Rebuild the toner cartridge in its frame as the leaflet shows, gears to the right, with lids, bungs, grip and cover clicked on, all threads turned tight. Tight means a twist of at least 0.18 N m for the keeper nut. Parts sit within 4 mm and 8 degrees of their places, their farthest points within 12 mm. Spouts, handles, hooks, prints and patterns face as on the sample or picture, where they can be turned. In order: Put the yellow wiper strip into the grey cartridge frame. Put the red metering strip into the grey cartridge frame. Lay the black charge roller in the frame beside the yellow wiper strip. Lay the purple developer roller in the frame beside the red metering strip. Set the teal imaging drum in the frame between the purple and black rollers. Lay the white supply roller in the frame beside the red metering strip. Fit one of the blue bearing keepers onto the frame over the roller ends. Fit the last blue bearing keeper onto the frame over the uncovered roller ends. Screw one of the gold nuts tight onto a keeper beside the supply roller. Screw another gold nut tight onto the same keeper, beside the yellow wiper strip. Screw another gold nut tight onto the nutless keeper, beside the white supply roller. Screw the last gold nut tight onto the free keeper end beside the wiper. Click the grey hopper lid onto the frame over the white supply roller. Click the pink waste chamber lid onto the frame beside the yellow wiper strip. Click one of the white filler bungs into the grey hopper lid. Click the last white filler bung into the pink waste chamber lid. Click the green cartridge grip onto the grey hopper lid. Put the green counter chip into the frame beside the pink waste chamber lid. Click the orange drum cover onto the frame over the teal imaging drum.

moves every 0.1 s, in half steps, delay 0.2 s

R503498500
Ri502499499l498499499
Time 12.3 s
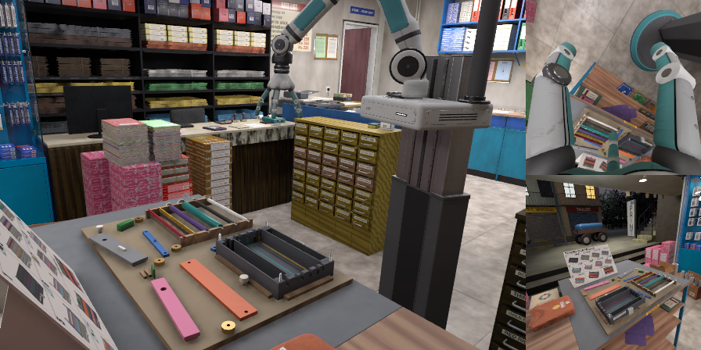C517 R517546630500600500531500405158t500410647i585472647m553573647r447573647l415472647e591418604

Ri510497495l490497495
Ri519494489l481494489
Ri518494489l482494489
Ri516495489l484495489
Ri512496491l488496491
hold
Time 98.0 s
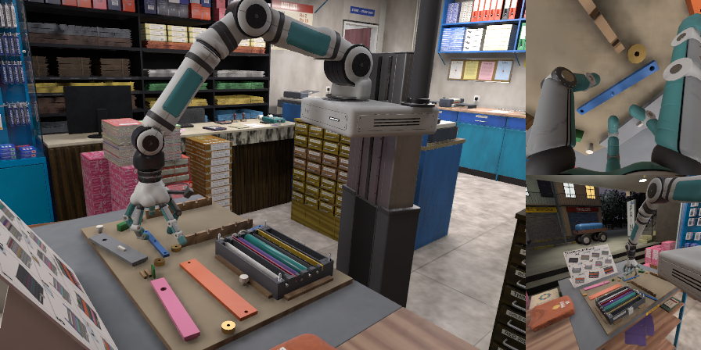C517 R429612487500600500418500443054t500458645i611464631m519526634r482525633l388464629e490473518

R502498501t500511493m497496499r502497499
Rt500509497
Rt500506499
Rt500505500m499499500r501499500
Rt500497500m498498499r502498499
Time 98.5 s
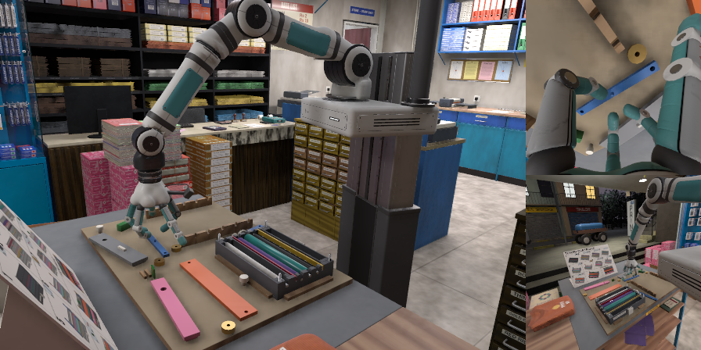C517 R429612487500600500418500443032t500474633i611464631m514519633r486519632l388464629e490473518

Rt500498500m499500500r500500501
R502506504t500502500
R502520504500502500500r500500501
R503528503m501500500
R502526501
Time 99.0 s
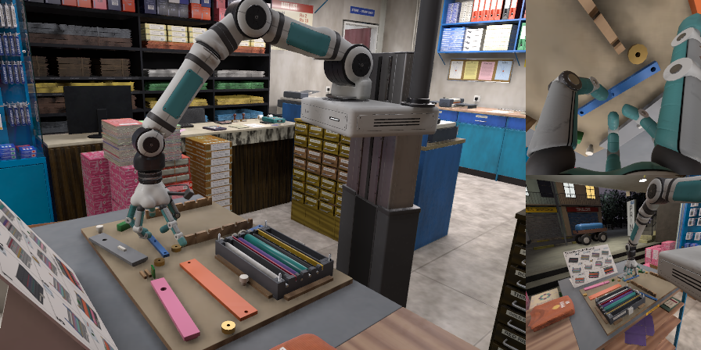C517 R429613487500600500418500443029t500476633i611464631m512518632r487518633l388464629e489473518

R502520501
R500514503
R502510504
hold
hold
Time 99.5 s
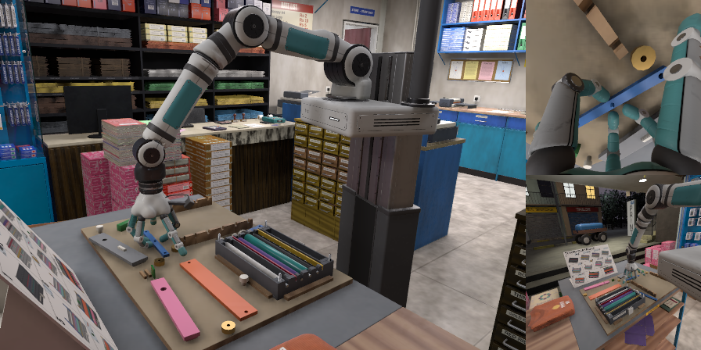C517 R429620487500600500417500444028t500478633i611464631m513518632r487517633l388464629e488479517

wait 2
Rt500502500m499499500r502498499
Rt500505500m497496500r503495499
Rt500505500
Rt500505500m497496500r503496500
Rt500505500m497496500r503496500
Rt500500499m497496500r501500500
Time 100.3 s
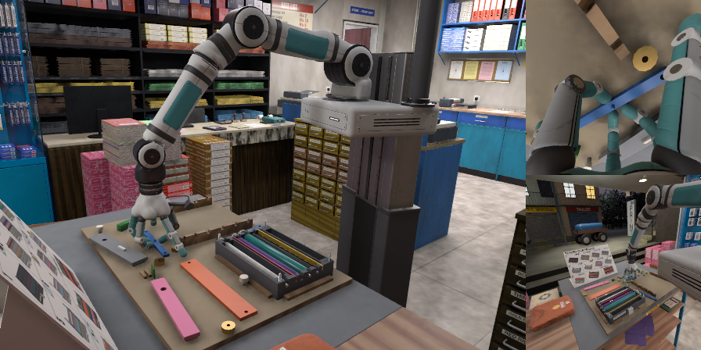C517 R429620487500600500417500444022t500481633i611464631m512516633r489515632l388464629e488479517

R502498501t500501499m499500500r500499499
Rt500504498i501500499m499498498r502497498l501500501
Rt500507496i498501502m498497496r503496497l504501504
Rt500507495i494502505m497495496r504495496l506502505
Ri493502506r503494496l506502505
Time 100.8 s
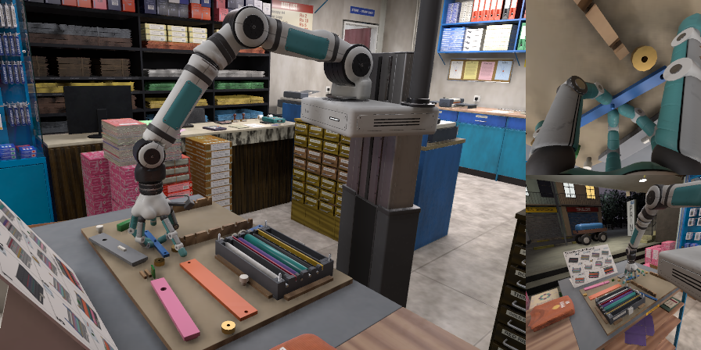C517 R429620487500600500417500444016t500483633i611464631m509513633r491513633l388464629e488479517

Rt500506496i493502506l506502505
Ri494502505l506502505
Rl506502505
hold
Ri495502504l506502505
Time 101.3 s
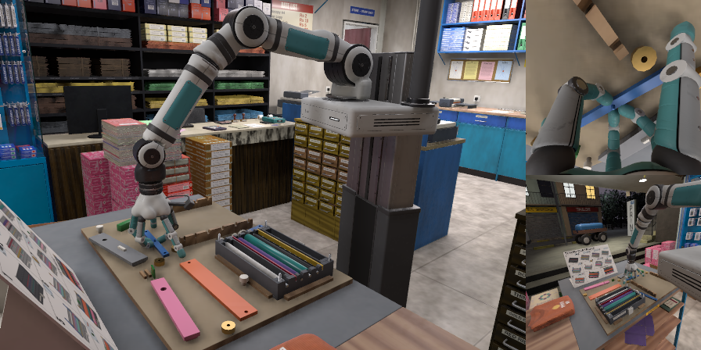C517 R429620487500600500417500444015t500485632i606466636m509513633r492513633l394466635e488479517

R500496503
R500490503
R502472501
R504448501499496502500
R514420502499476502500
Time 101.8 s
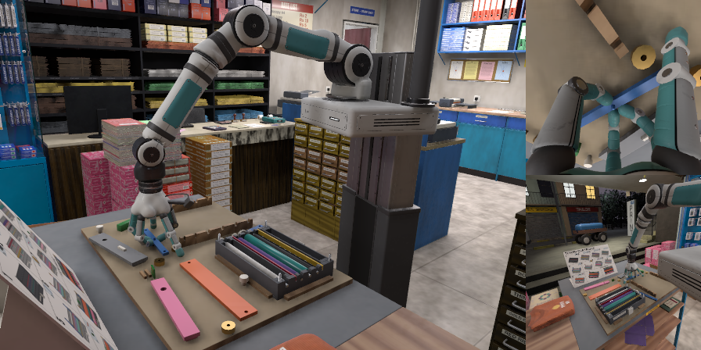C517 R429618487500600500417500444015t500485632i601467639m509513633r492513633l400468640e488478517

R531408503499456502500
R564428502499438502500
R594458502497426500500t500506497i499500500m498494496r502493496
R605482501497422500500
R603494499496420502500
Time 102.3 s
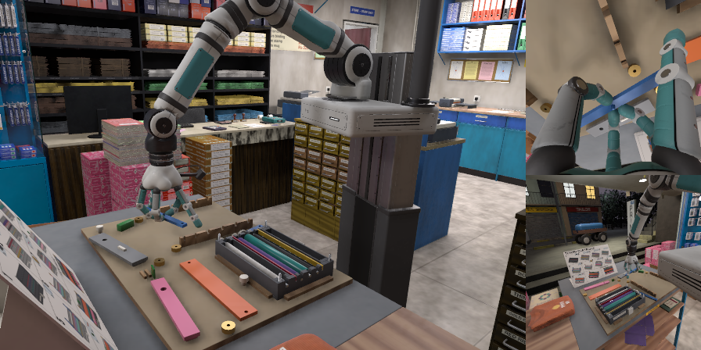C517 R439600487499600499443498418015t500485632i600468640m509513633r492513633l402468642e495460519

R602500501496420499500i496501502r502493495
R604500502496420499500i494502503
R607498502496422499500
R609498499496424499500i495502503
R609500499497430497500i495501502
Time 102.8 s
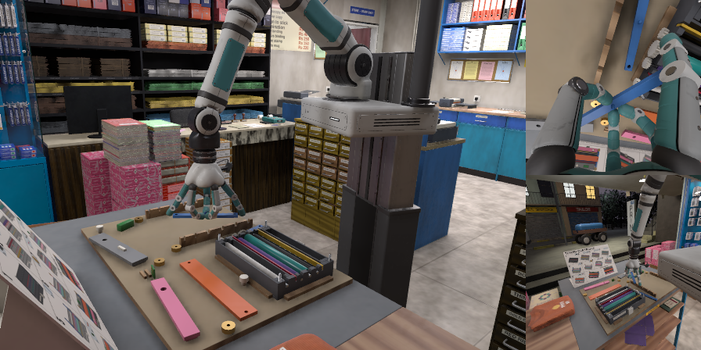C517 R467599487500600494513494401015t500485633i595469642m509513633r491513633l402468642e505447517

R597504501498440499500
R558516503498462499500
R523526501498482499500
R504522501
R502510501498498499500
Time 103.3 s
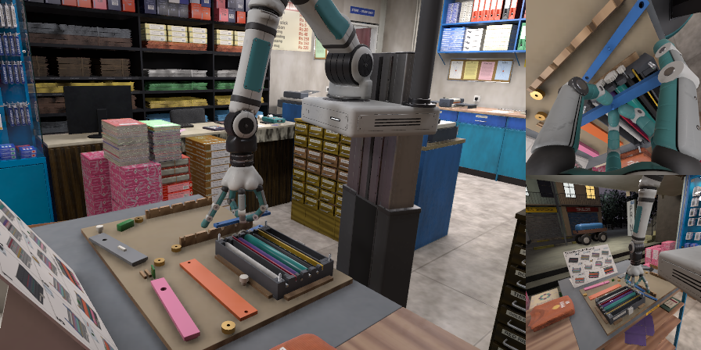C517 R489602486504600494560493420015t500485633i589471645m509513633r491513633l403468642e513443513

hold
R502498504500500500500
hold
hold
Rm499493496
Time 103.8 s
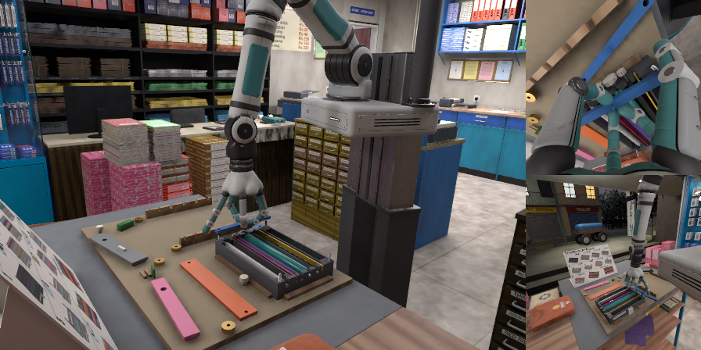C517 R489604486505600494561492421015t500485633i589471645m509513633r491513633l403468642e512445512

hold
hold
hold
R502502504500500503500
R502506504502498504500
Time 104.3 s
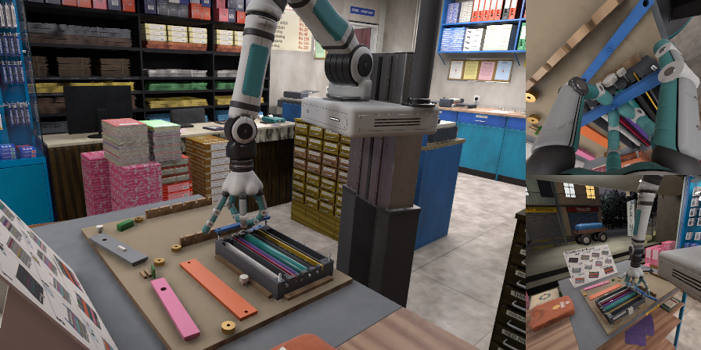C517 R489604486505600494561492421015t500485633i589471645m509513633r492513633l403468642e512445512

R502508501
R502508501
R502510504
R502508504
R500508503
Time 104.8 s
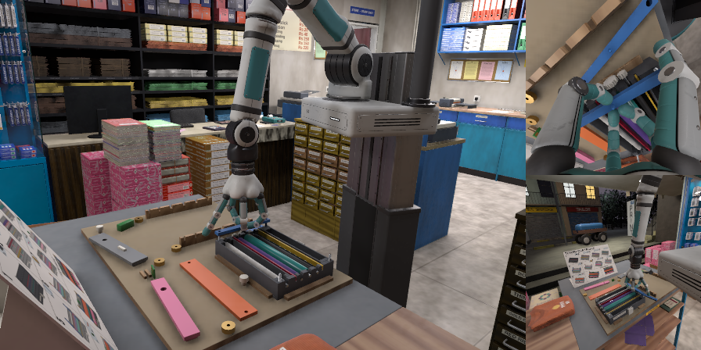C517 R489606486503600495562494422015t500485633i589471645m509513633r492513633l403468642e511446511

R500508503
R500508503
R502508501
R502508501t500506496r501492495
R500506503
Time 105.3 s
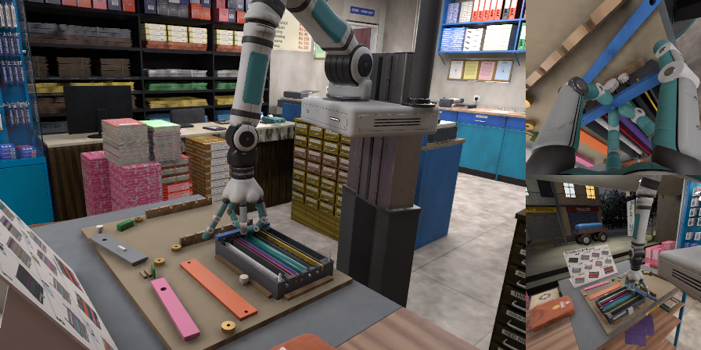C517 R489609486503600495562494422015t500485633i589471645m509513633r492513633l403468642e510449510

R500504503
hold
hold
R500498503
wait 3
Rt500505497m500495497r501494497
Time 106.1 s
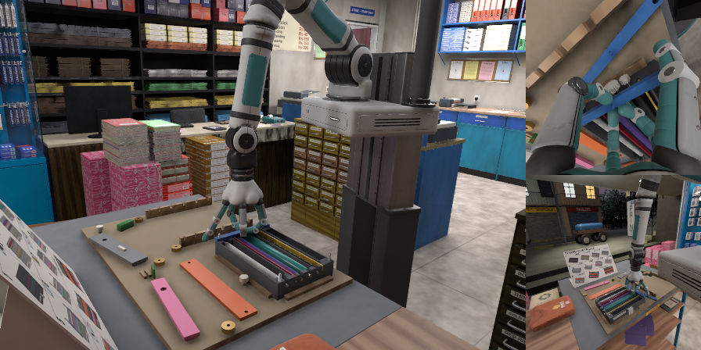C517 R489610486503600495562494422015t500484633i589471645m509512632r491512633l403468642e509450509

Rt500502499m500498499r500498499l499500500
Rt500499500m500501500r500501500
hold
Rt500499500m501501500r499501500
Rt500499500m501501500l501500501
Rt500497500i502500499m502502500r498502500l500500501
Rt500494500i508498496m503504500r496504500l495498497
Ri515495491l492497494
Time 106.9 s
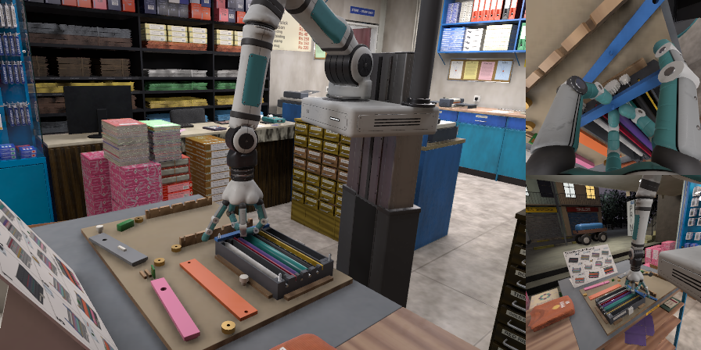C517 R489610486503600495562494422018t500483633i589471645m509514633r491514633l402468641e509450509

Rt500498499i514495492r498503500l489496491
R503496503i512496492m501501500l491497492
R505482504i509497493
R509464508501500498500i507498494l495498495
R529460528505502494500i506498495
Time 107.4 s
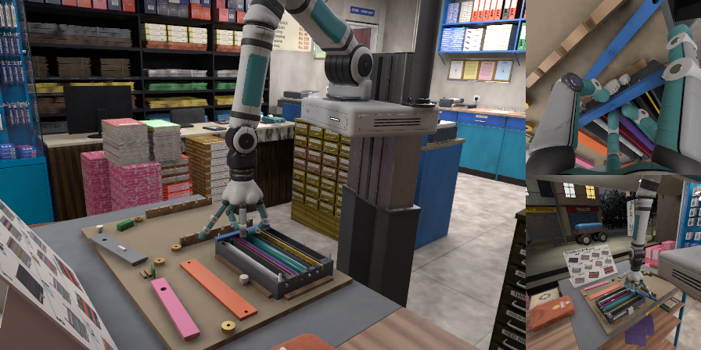C517 R489610486503600495562494422028t500478633i605466636m512518633r487518633l393465634e509450509

R554470554509502487500l497499498
R571484571510502482500
R577494577511502481500
R574506574512502484500
R567516566510502485500
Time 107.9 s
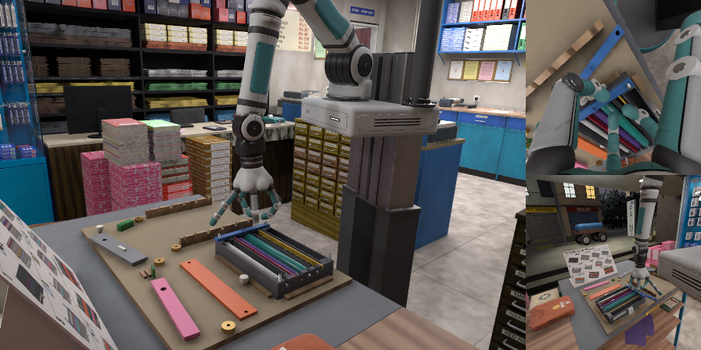C517 R499603496511599500560493421028t500478632i613463629m513518633r487518633l387463629e513442514

R544524543508500488500
R518528518
R503522505501500498500
R502512501
hold
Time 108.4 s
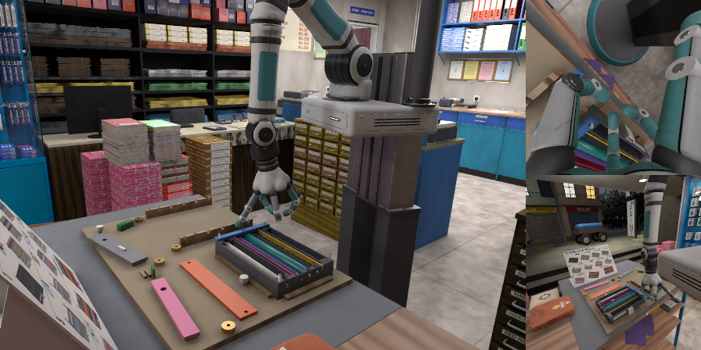C517 R513607510523597507559492420028t500478632i613463629m513518633r487518633l387463629e510445514

R503500503500500500500
R500498503
hold
hold
hold
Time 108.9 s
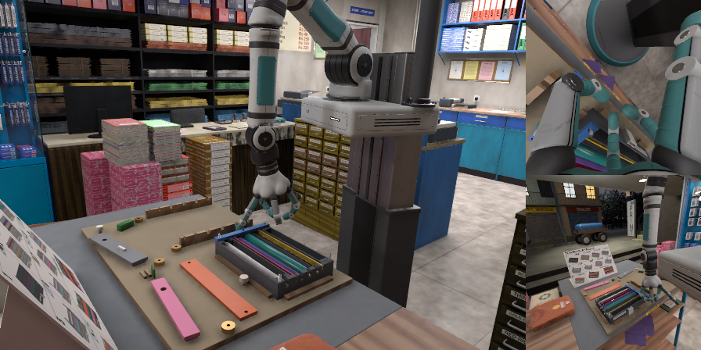C517 R513609510523597508559492419028t500478632i613463629m513518633r487518633l387463629e509447513

R502506504
R503512505
R503516505
R505514504
R511508509
R520502517l499500499
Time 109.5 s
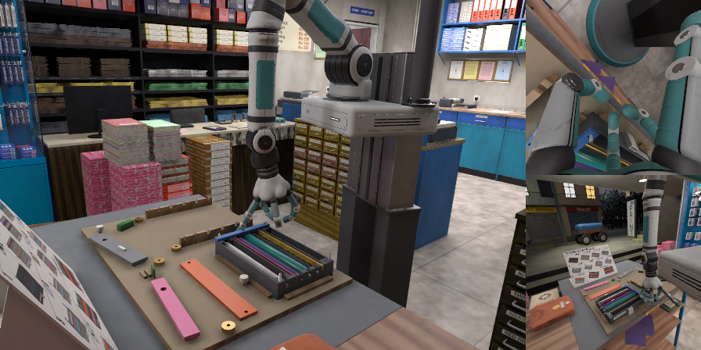C517 R513612510523597508559493419028t500478632i613463629m513518633r487518633l387463629e507449512

R524500521
R526498522
R524498521l502501502
R526500519
R524500518l502501502
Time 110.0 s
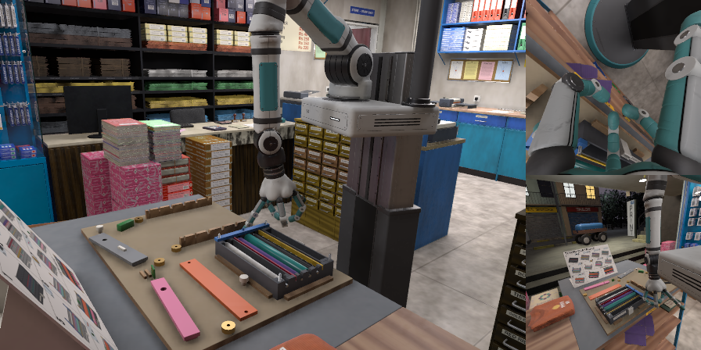C517 R518612514522597507559493419028t500478632i613463629m513518633r487518633l386463627e507450512

R521496518l502500502
R514484512l503500502
R506474505l502500502
R502470501l500500499
R503474503l499500499
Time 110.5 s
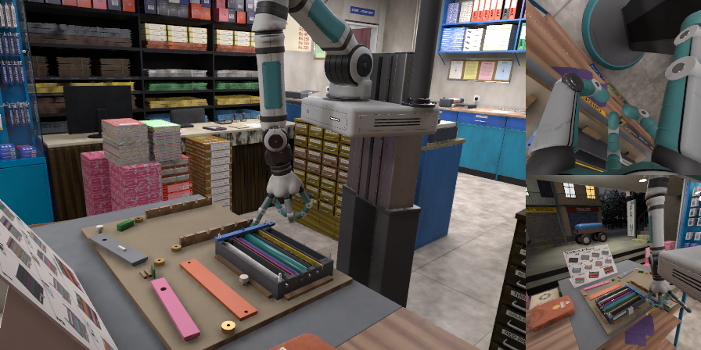C517 R523610518522597507559493419028t500478632i613463629m513518633r487518633l388463630e508448513

R502482504
R500490503
Rl498499498
hold
hold
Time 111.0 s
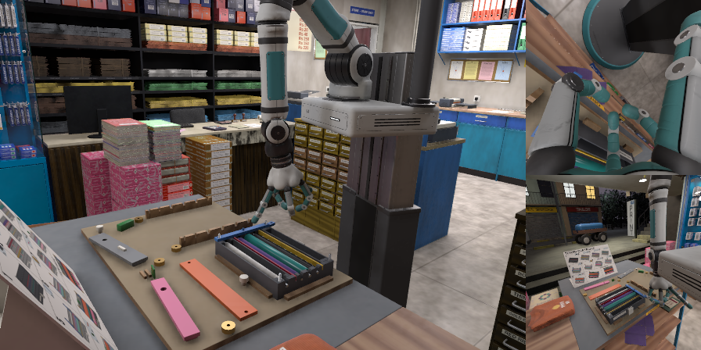C517 R523606518523597507559493419028t500478632i613463629m513518633r487518633l391464633e511443515

Rl496499496
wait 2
R497478503499498502500l497499498
R486462504498494506500
R452470506495486515500l497499497
R424490508493478520500
R437508506493482518500l499500499
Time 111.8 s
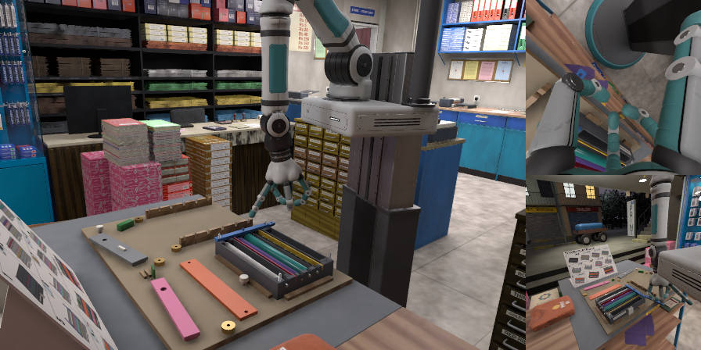C517 R520601518519598507562493421028t500478632i613463629m513518633r487518633l389464630e514439518

R468516504494488510500
R487520502496492507500
R489520504498494509500
R488520505498494509500
R487520502496492507500
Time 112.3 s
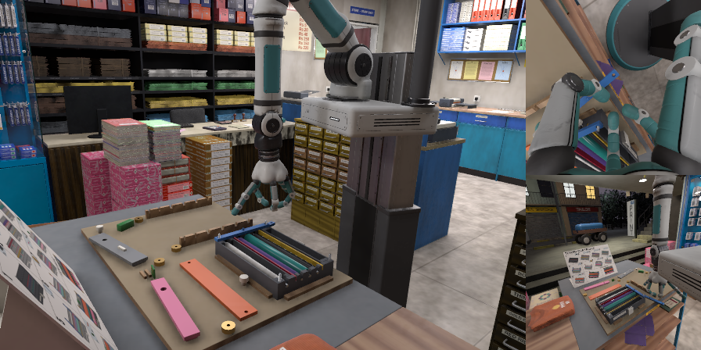C517 R508604519507600504572497430028t500478632i613463629m513518633r487518633l387464629e511439521

R487520502496492505500
R492524503496494505500
R497530503496496505500
R500526503497496503500
R500514503
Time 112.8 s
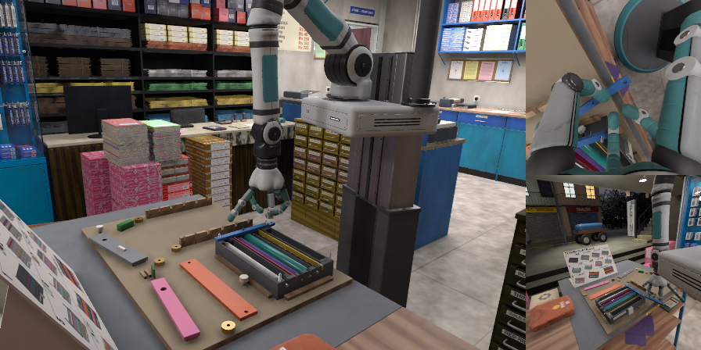C517 R504610519502600501576499435028t500478632i613463629m513518633r487518633l387464629e506445520

R502504501499500502500
R502500501499500502500
hold
hold
hold
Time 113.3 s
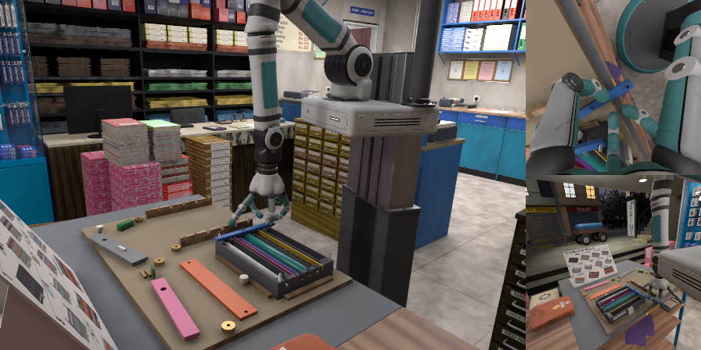C517 R504614519500600500577500436028t500478632i613463629m513518633r487518633l387464629e503449518

R502510504
R503522505
R502524504
R502518504
R502514504
R500510503
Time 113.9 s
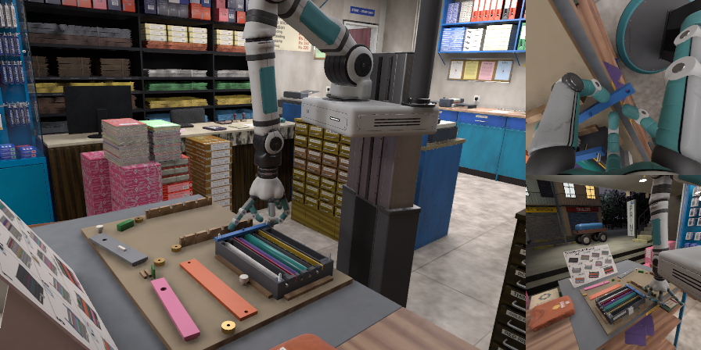C517 R504617519500600500577500436028t500478632i613463629m513518633r487518633l387464629e501453517

R502506501
hold
hold
hold
Rt500503500m498497500r502497500
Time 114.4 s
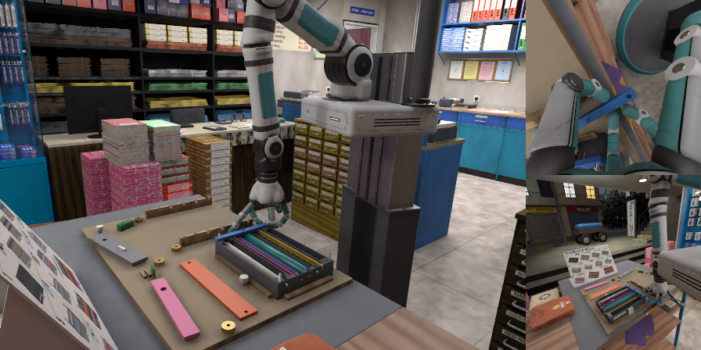C517 R505620519500600500577500436028t500478632i613463629m513518633r487518633l387464629e499456516

R500498503t500505500m497496500r503496500
Rm497496500r503496500
Rt500504501m497496500r503495500
Rt500504501m497496500r503495500
Rt500502500m497496500r503495500
Rt500501498m499499498r501498498
Rt500504496i498501502m498497496r502497496l504501503
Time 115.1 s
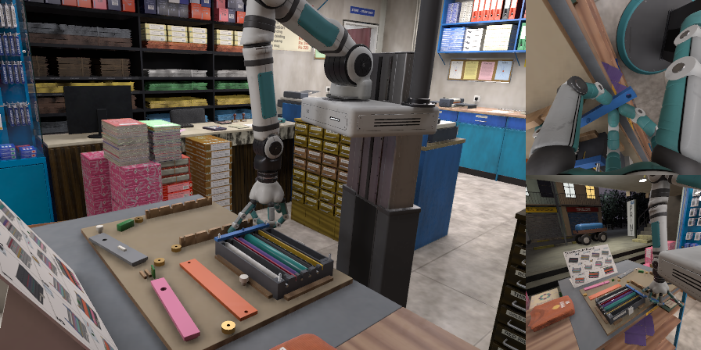C517 R504620519500600500577500436016t500484633i613463629m509513633r491513634l387464629e499456516

Rt500507494i494502505m497496495r503495494l506502505
Ri493503506l506502505
Rt500506497i494502505m498495497r503495496l506502505
Ri494502505l506502505
Ri494502505l506502504
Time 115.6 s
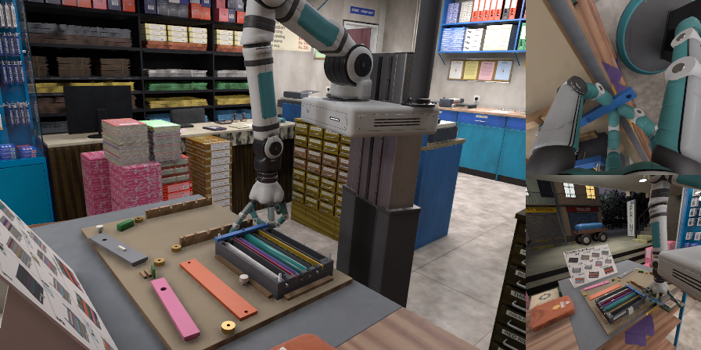C517 R504620519500600500577500436014t500484632i608465634m508513632r492513633l392465633e499456516

Ri494502504r502494496l506502504
Ri494502504l506502504
R503498503l506502504
R503496503i495501503l506502504
R503486503
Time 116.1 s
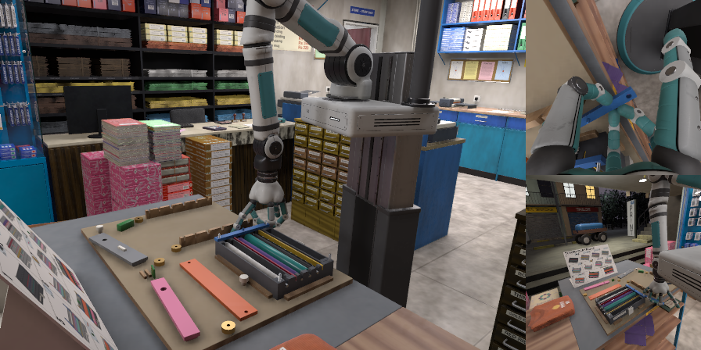C517 R504620519500600500577500436014t500485632i599468640m508513632r492513633l396466636e499455516

R500472503i497501502m499494496r501494496l506502504
R500466503i498501501l506502504
R500468503l506502504
R502476501l506502503
R500484500i498501501l506502503
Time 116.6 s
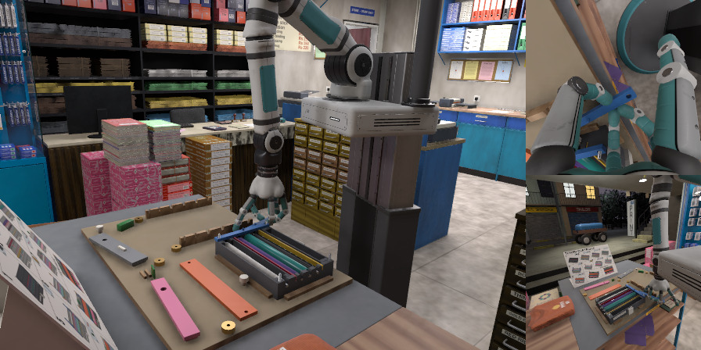C517 R504616519500600500577500436014t500485632i595469643m508513632r492513633l402468640e502451518

hold
hold
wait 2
Rt500506496i499500500m500494497r501493496
hold
hold
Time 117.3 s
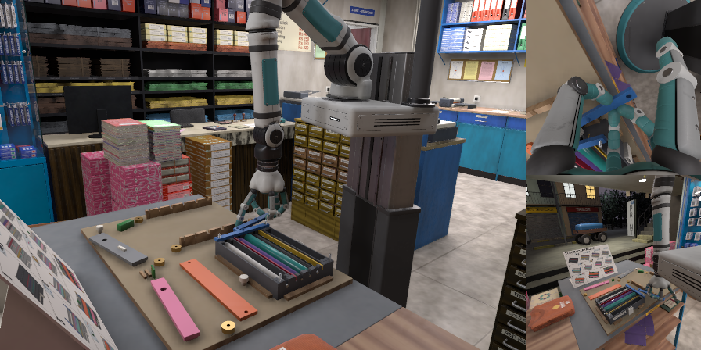C517 R504612519500600500577500436014t500485632i592470644m508513632r492513633l410471645e504447519

R500476503i498501501m500493496r500493496
R502452501500506500500
R505434485500530500500
R506430468500554500500
R507448446497568500500
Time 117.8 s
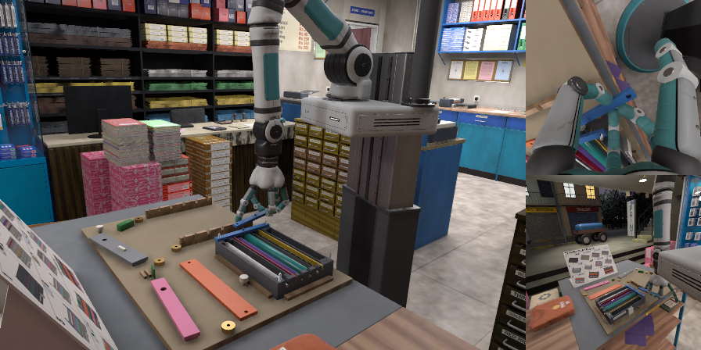C517 R504607519500600500576500435014t500484633i590471645m508512632r492512633l411471645e507442521

R509476431497574500500
R509494426498574499500
R509498428498574499500
R508498433497574500500
R509496437497574500500
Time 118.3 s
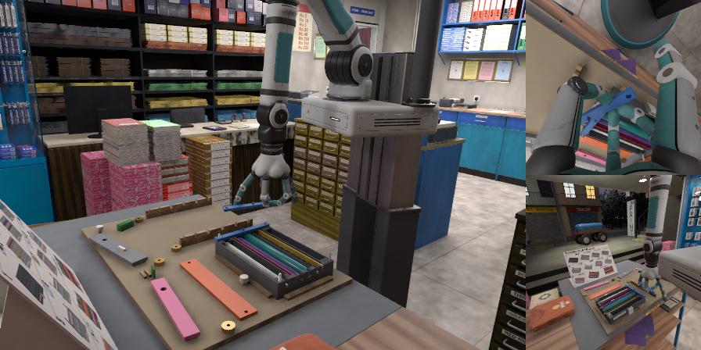C517 R507597504500600499526499403014t500484633i589471645m508512632r492512633l411471645e521434517

R509496437497576500500
R510498440499576502500
R510500440499574502500
R508498441497574500500
R508498441497576500500
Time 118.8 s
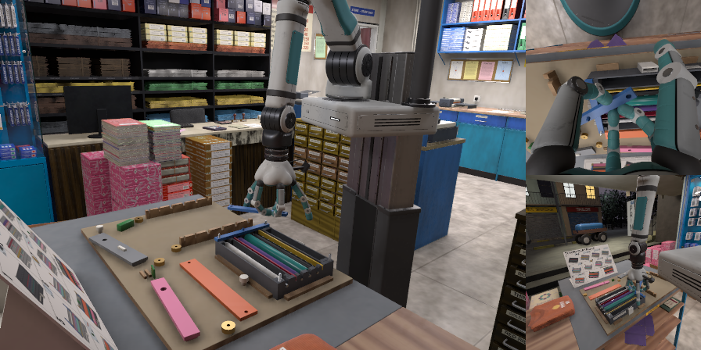C517 R509596486498600498458498409014t500484633i589471645m508512632r492512633l411471645e527436509

R510498440499578502500m501494497
R511498435499580502500
R511498433499582502500
R509498431499582502500
R509498431499582502500
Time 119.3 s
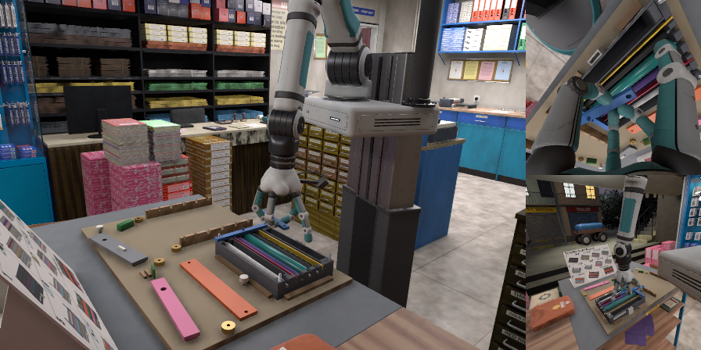C517 R511597469496600500409496459014t500484633i589471645m508512632r492512633l411471645e532439501

R510496430499582502500
R511498425500582500500
R511498420500582500500
R511506417502580501500
R511516420502574501500
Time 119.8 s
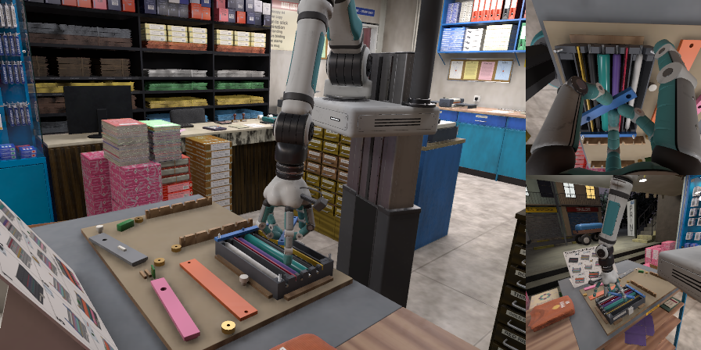C517 R514597449496600503406495533014t500484633i589471645m508512632r492512633l411471645e536445493

R509526447499554502500
R506532481499528502500
R502524501499510502500
R499512504498504499500
R500502503
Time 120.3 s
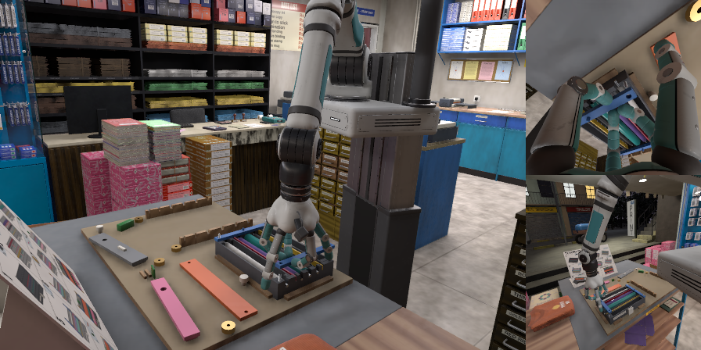C517 R516602433497600506437493578014t500484633i589471645m508512632r492512633l411471645e538456484

Rt500506495r499493496
hold
hold
hold
hold
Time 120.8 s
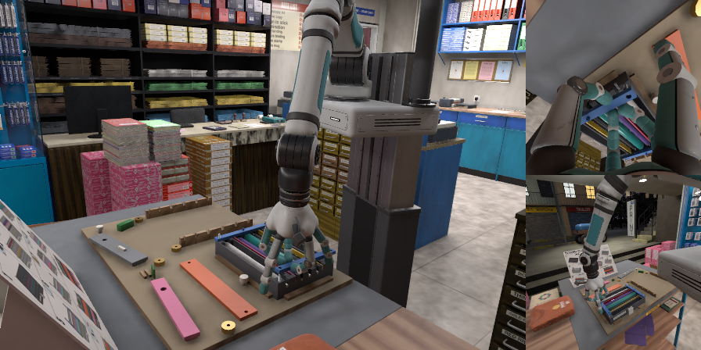C517 R516604433498600506439494579015t500484632i589471645m509512632r491512633l411471645e537457484

hold
hold
hold
R500498503502500501500
R500504506510500501500
R502508504513500500500
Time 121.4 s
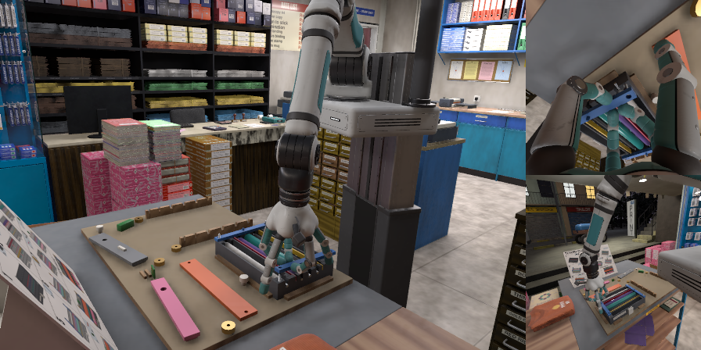C517 R516604433498600506439494579015t500484632i589471645m509512632r491512633l411471645e537457484

R502510501
R502508501
R500508503
R500508503
R502510504
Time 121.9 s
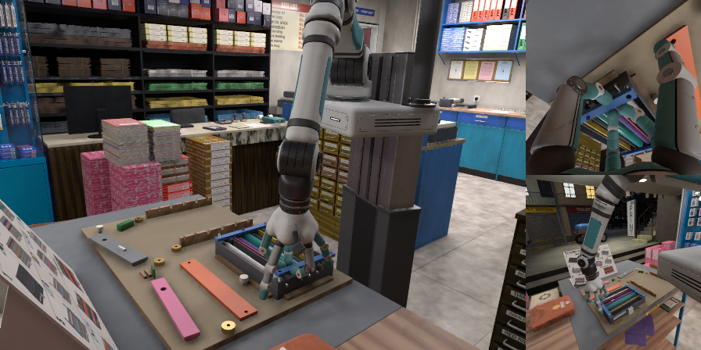C517 R516606433498599512439489578015t500484632i589471645m509512632r491512633l411471645e537461482

R503510503
R502510501
R500508503
hold
hold
